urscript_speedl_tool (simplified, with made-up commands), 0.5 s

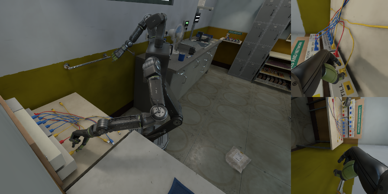R -274 515 1275, -66 73 16, -22 1 -98, 13, tips 15 27 125, 15 67 125, 6 44 74, -10 40 66, -22 39 59. L -329 694 421, -43 72 -55, 78 -2 -63, 12, tips 15 -27 124, 15 -67 126, 7 -42 73, -10 -40 66, -22 -40 59. Base. Camera 763, 5 59 80, 100 -9 0

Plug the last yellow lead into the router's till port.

right: speedl(in_tool([0.000, -0.001, -0.001, 0.00, 0.00, 0.00]), a=5)
right: rq_move(221)
right: set_thumb([0.000, 0.000, 0.000])
right: set_index([0.000, 0.000, 0.000])
right: set_middle([0.000, 0.000, 0.000])
right: set_ring([0.000, 0.000, 0.000])
right: set_little([0.000, 0.000, 0.000])
left: speedl(in_tool([0.046, 0.014, -0.075, -0.42, 0.00, -0.45]), a=5)
left: rq_move(222)
left: set_thumb([0.000, 0.000, 0.000])
left: set_index([0.000, 0.000, 0.000])
left: set_middle([0.000, 0.000, 0.000])
left: set_ring([0.000, 0.000, 0.000])
left: set_little([0.000, 0.000, 0.000])
set_base([0.000, 0.000, 0.000])
